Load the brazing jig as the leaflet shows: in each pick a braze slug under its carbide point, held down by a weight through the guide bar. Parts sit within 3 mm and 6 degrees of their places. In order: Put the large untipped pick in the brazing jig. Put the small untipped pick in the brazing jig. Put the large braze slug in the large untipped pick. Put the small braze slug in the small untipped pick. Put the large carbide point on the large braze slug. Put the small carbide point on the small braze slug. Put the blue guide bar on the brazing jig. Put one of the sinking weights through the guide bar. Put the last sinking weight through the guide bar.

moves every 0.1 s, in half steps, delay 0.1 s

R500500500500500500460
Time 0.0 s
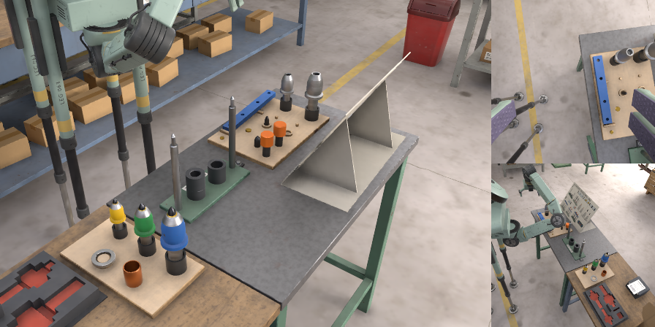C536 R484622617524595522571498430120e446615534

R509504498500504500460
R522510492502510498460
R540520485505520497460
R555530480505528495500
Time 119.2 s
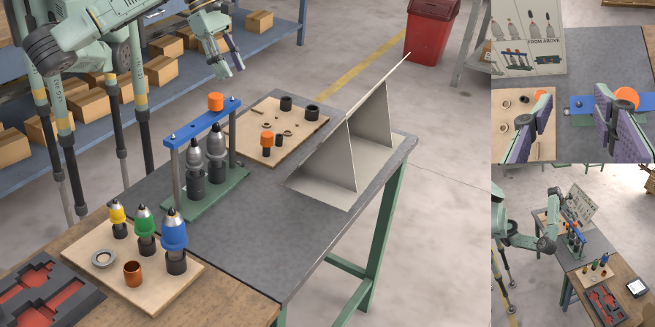C536 R495634536543583466438500422048e393619523

R555574550500496498500e555516490
R546586534500494498500e558554477
R539598520e548568475
R531602508500496500500
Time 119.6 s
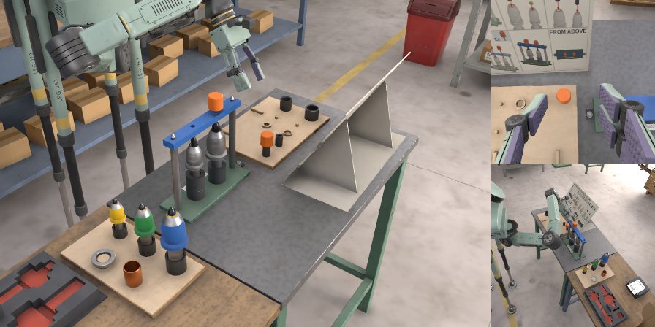C536 R506649547544583467440500420060e406623521

R524598501500494500500
R519588496
R514568493
R507544495500498500500
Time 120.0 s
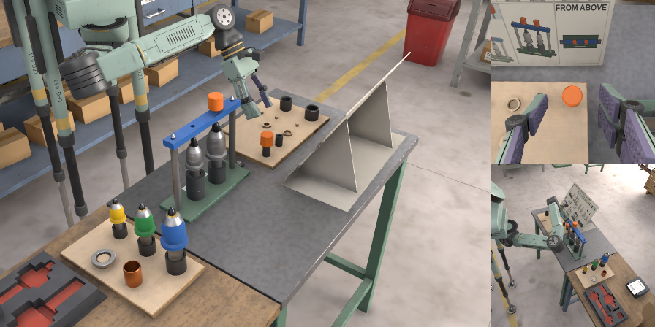C536 R512670548545583468442500418060e410633518

R502522498
R500506498
hold
hold
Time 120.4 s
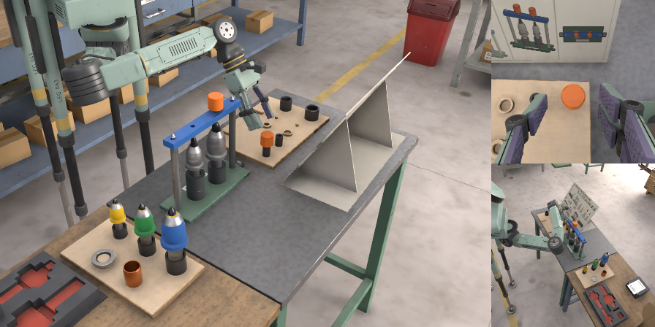C536 R513676547545583468443499418060e411636517

R505514497
R512532492
R516546489
R517552487
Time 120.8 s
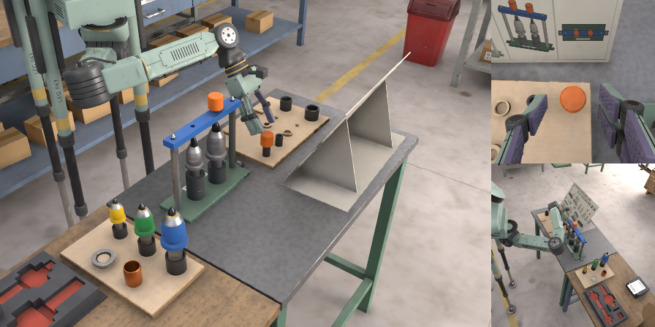C536 R515680546545583468443500418060e411637517

R512546490
R505536495
R500520498
R500508500
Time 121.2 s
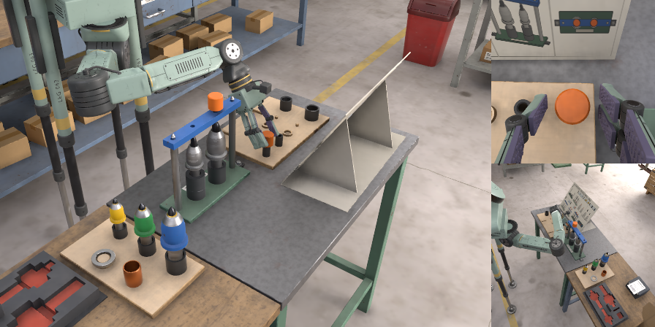C536 R517689544545583468443499418060e413642516

hold
R500500500500500500460
R500498500500500500460
R500498500500500500460
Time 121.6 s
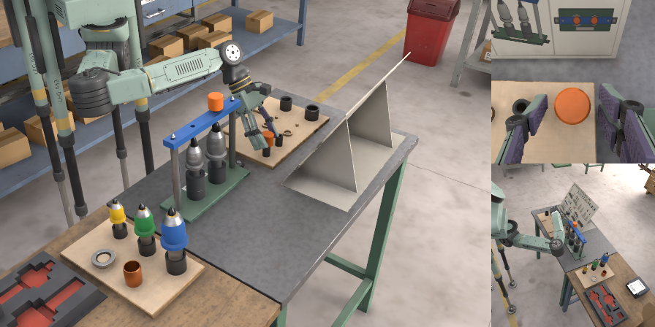C536 R517690544545583468443499418058e413643516

R500500500500500500460
R500500500500500500460
R500500500500500500461
hold
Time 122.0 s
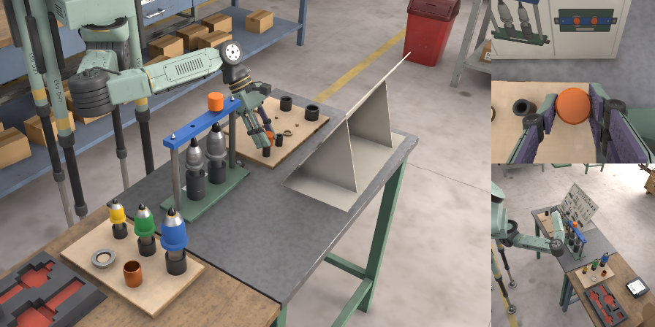C536 R517690544545583468443500418036e412643516

hold
hold
hold
R500484500
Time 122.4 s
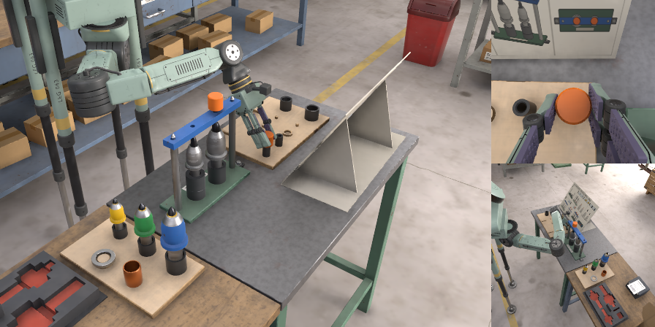C536 R517690544545583468443500418036e412643516

R500464500
R500444500
R500428500
R499414494500504500500
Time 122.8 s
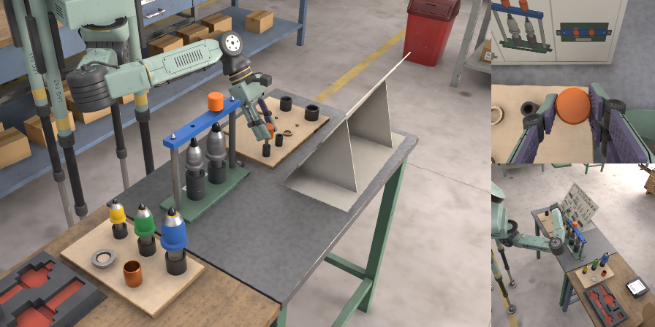C536 R517681544545584468443499418035e412640517

R498404487500508500500
R494400476500508500500
R491400466500508500500
R485406454498508500500e486472507
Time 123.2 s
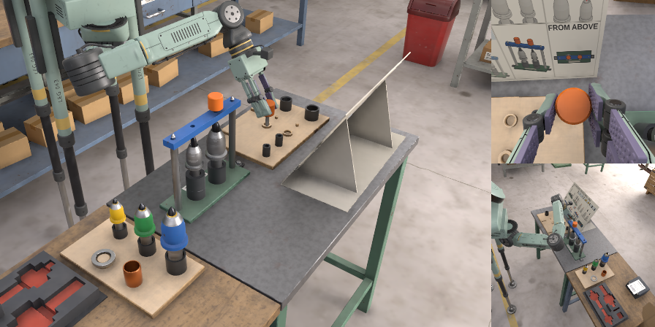C536 R516661541543584467439500421035e412630519

R480410447498508500500e482474507
R473416442500508500500e474470509
R467420438500508500500e469470510
R456426434498510500500e464480507
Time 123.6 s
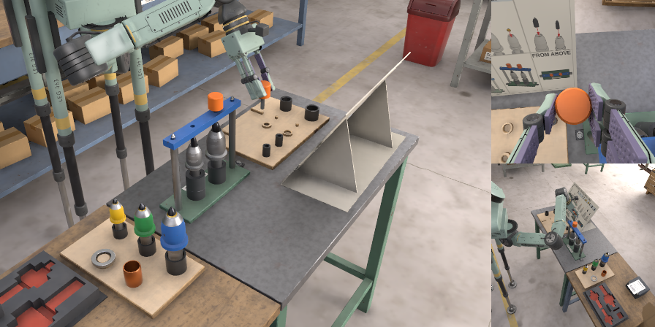C536 R511643529541584464435500424035e408624521

R448438435498510500500e460486504
R438448433498508500500
R429462435500508500500
R419480437500508502500
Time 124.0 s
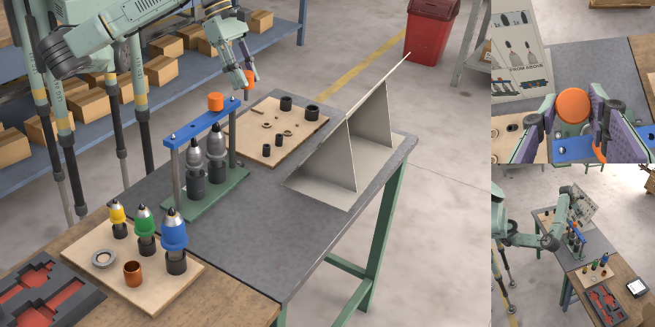C536 R500630515539584461430499428035e399621522

R412496442500508502500
R412514452498508500500
R412526460500510500500
R427532475500508502500
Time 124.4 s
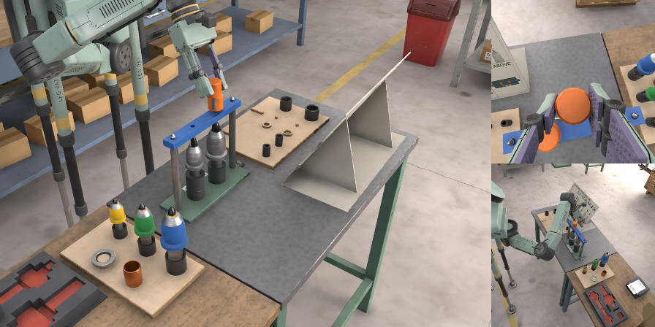C536 R481631503537583459426499433035e383624522

R446530485e455532503
R471524492500502500500
R488518498
R498510502
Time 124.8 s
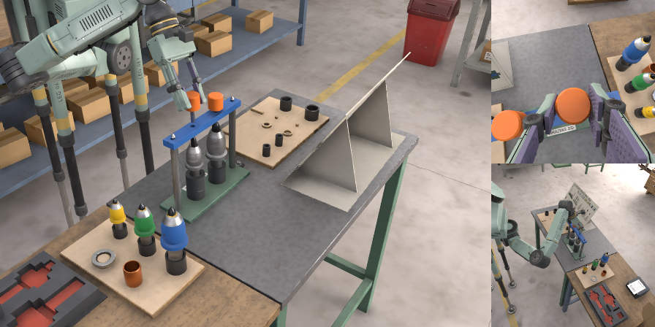C536 R471637500535584458424499435035e372631523

R500502502
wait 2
R500500500
R500502500
R500504500
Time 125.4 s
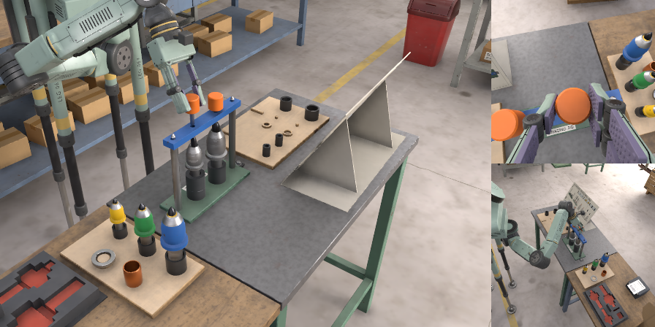C536 R471638500535584458424499435035e372632523

R500506500
R500508502
R500510502
R500510500
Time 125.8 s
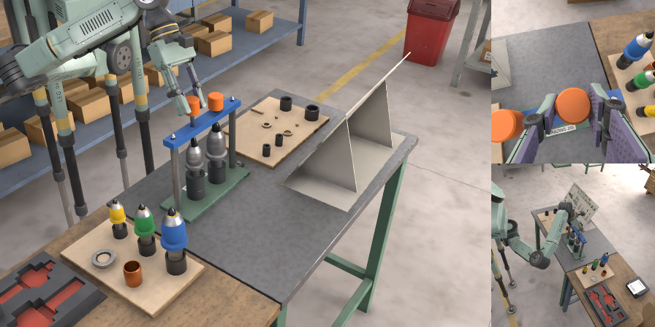C536 R471640500535584458424499435035e371633523

R500510500
R500510500
R500510500
R500510502
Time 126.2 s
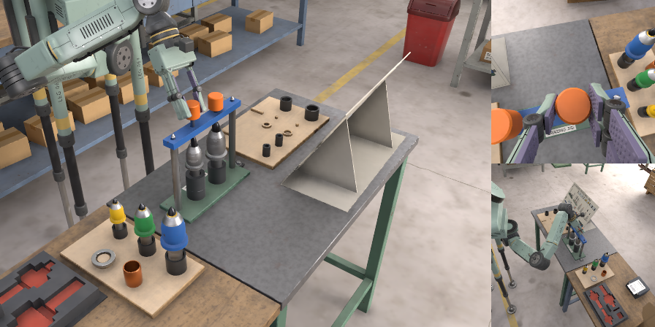C536 R471642500535584458424499435035e371634523

R500510502
R500510502
R500510500
R500508500
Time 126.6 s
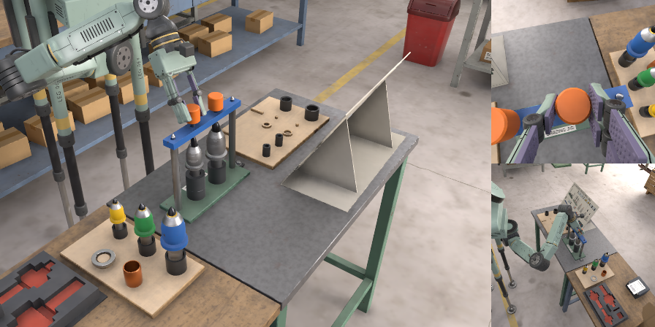C536 R471645500535584458424499435035e370636522

R500504500
hold
hold
R500502500500500500513
hold
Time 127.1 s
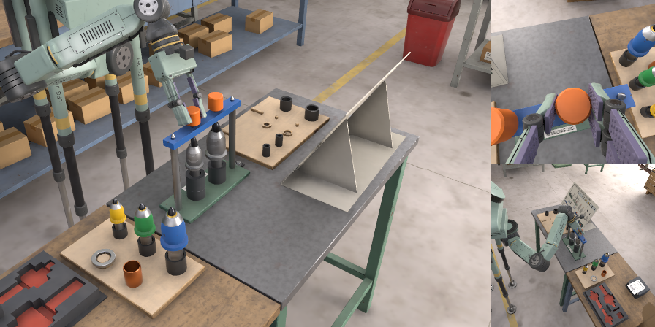C536 R472646500535584458424499435035e370636522

hold
hold
hold
hold
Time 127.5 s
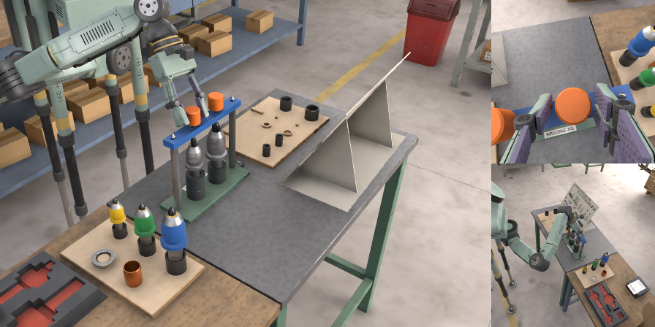C536 R472646500535583457424499435049e370636522

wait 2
R497484504
R495466507500500502532
R492448511
R487438516500500500500
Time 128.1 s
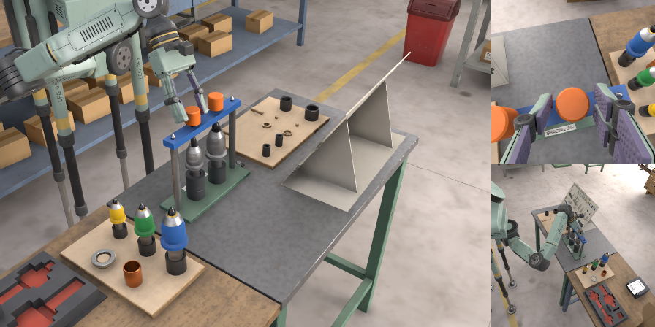C536 R471643501535584457424498435049e370634523

R481430525
R473422533
R470424537
R473432533e501466515
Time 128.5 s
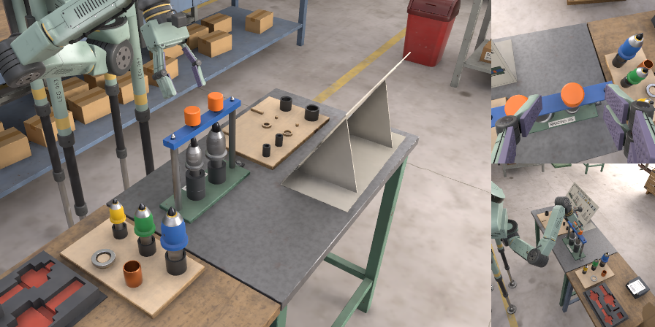C536 R467628506535584457424498435077e370626526

R481448525
R486464518
R492482509
hold
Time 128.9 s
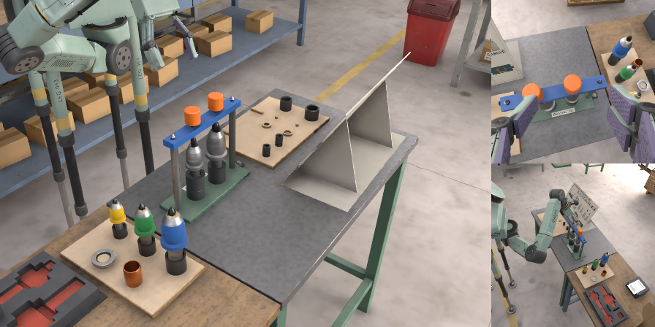C536 R462617512535584457424498435081e370620528

hold
hold
hold
hold
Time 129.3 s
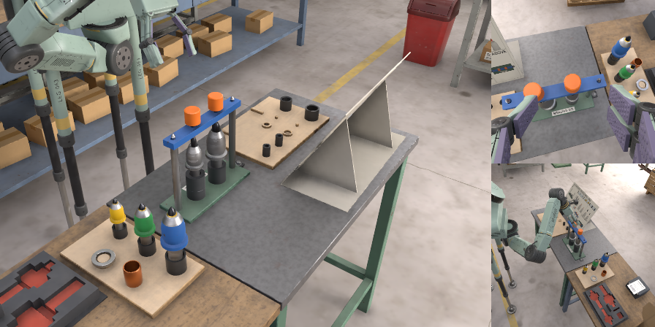C536 R462616512535584457424498435081e370620529

R500500500
hold
hold
hold
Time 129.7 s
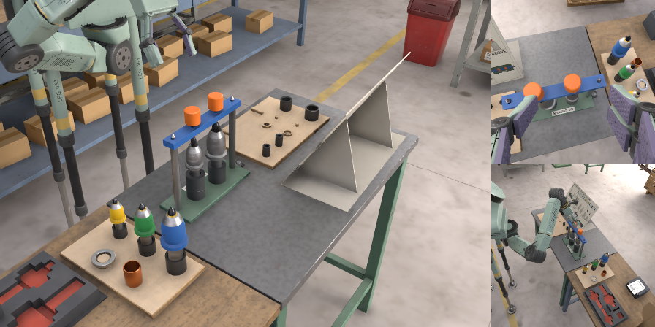C536 R462616512535584457424498435081e370620529

hold
hold
hold
hold
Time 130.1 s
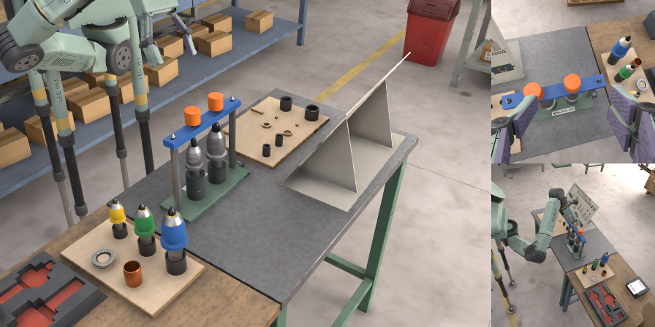C536 R462616512535584457424498435081e370620529

done
